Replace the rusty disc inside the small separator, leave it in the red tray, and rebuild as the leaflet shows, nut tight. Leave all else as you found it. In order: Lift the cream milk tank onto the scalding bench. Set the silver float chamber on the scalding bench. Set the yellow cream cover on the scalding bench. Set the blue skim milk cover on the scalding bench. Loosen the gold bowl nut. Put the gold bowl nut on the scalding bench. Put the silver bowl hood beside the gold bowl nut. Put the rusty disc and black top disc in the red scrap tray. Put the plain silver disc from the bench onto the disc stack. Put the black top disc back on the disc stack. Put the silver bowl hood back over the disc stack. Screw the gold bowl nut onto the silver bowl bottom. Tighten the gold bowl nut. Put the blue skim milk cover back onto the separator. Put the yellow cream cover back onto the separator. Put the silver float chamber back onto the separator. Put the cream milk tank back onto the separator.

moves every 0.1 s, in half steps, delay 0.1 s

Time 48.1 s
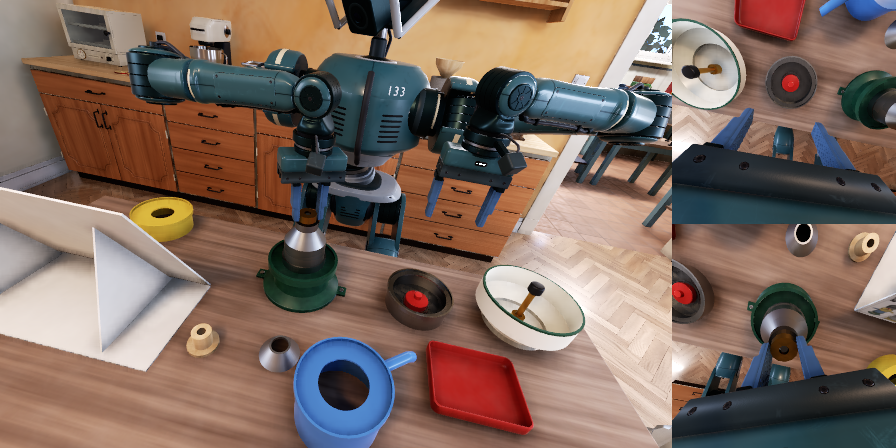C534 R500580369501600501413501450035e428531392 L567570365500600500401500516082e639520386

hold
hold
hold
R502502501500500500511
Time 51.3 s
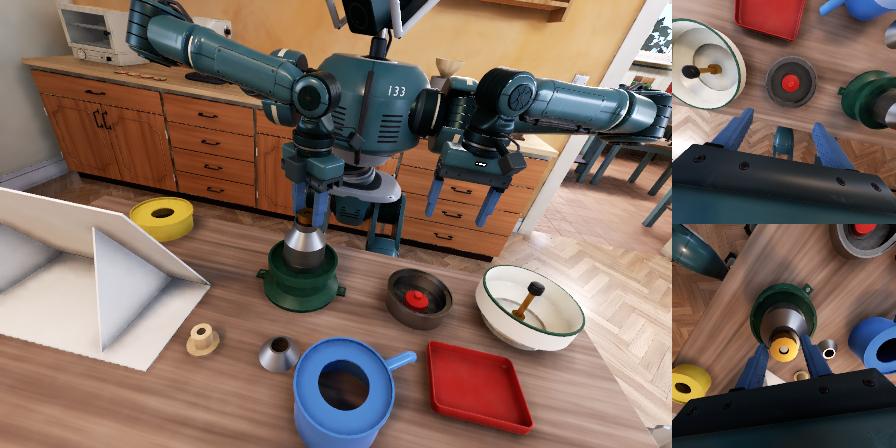C534 R500580369501600501555500416046e430513396 L567570366500600500401500516082e639520386

R500500500500610500500
R500500500500588500500
R500498500500544500500
hold
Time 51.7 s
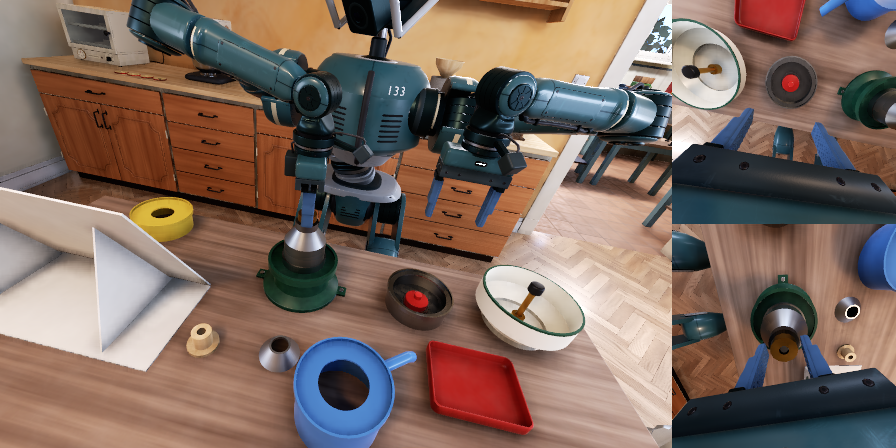C534 R500580369501600501498501400046e431510397 L567570366500600500401500516082e639520386

hold
R500500500500498500460
R500500500500500500460
R500500500500500500460
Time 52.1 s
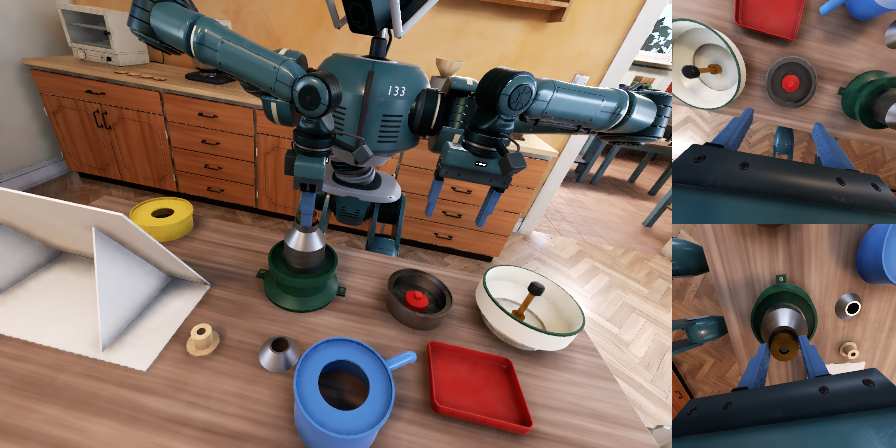C534 R500580369501600501498501400036e431510397 L567570366500600500401500516082e639520386

hold
hold
hold
R500500500500476500500
R500500500500432500500
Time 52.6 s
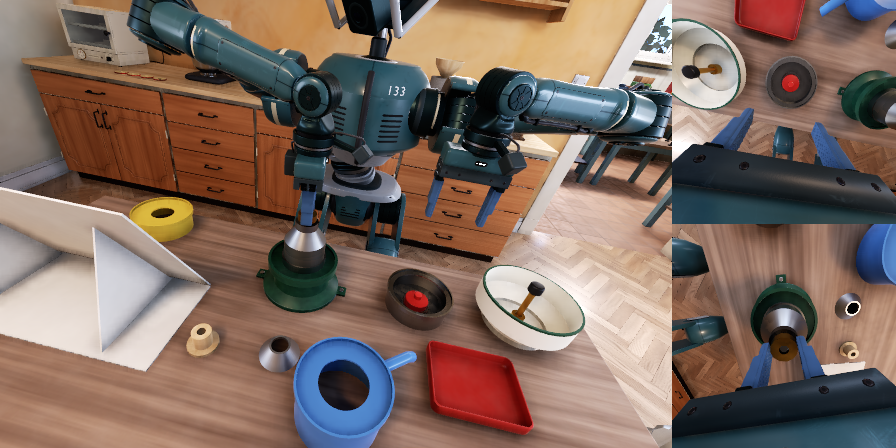C534 R500580369501600501504501400035e431510397 L567570366500600500401500516082e639520386

R500500500500400500500
R500500500500390500500
R500500500500388500500e495516497
R500500500500388500500
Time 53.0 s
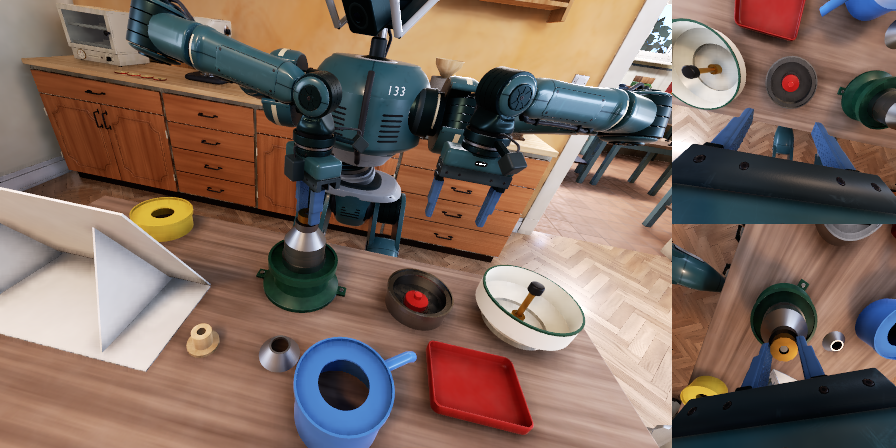C534 R500580369501600501573500432035e430515396 L567570366500600500401500516082e639520386

R500500500500388500500
R500500500500388500500
R500500500500388500500
R500500500500388500500
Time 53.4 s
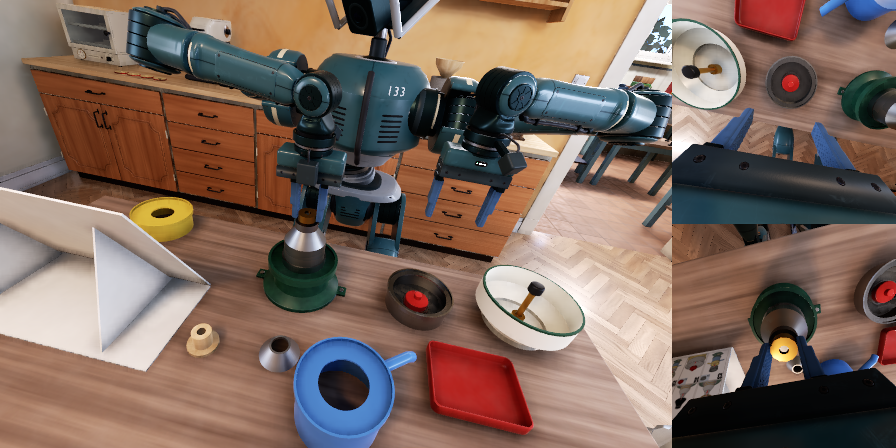C534 R500580369501600501600499507035e429519395 L567570366500600500401500516082e639520386

R502500501500388500500e498514496
R502500501500386500500
R502500501500388500500
R502502501500390500500
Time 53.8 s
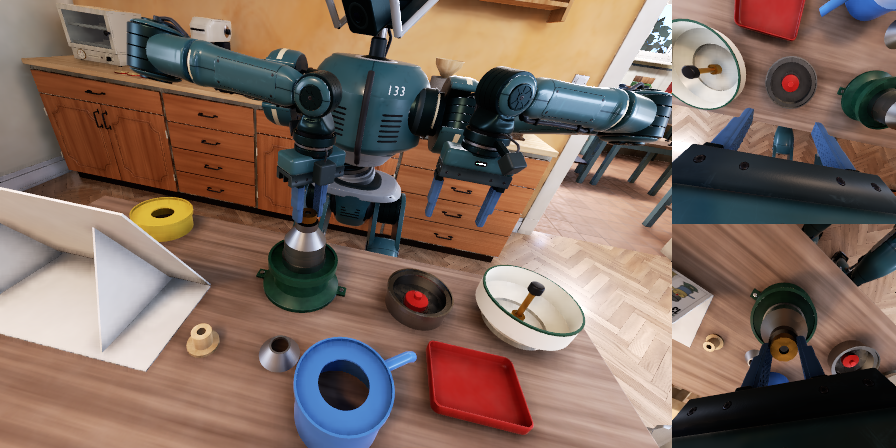C534 R500579369501600501562499578035e429522394 L567570365500600500401500516082e639520386

R502502501500388500500
R502502501501388498500e498510499
R502502501501388498500
R502502501500388500500
